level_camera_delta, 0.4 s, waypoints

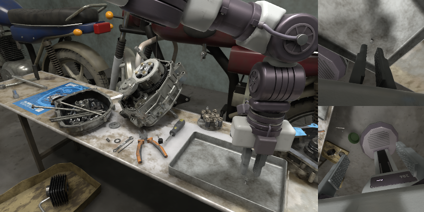R 9 -87 34, 0 100 0, 29 0 -96, 104. L 209 362 348, 0 100 -1, 99 0 -16, 18. Camera 406, 0 47 88, 100 0 0

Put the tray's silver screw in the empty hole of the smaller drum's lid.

L498525500501540500500
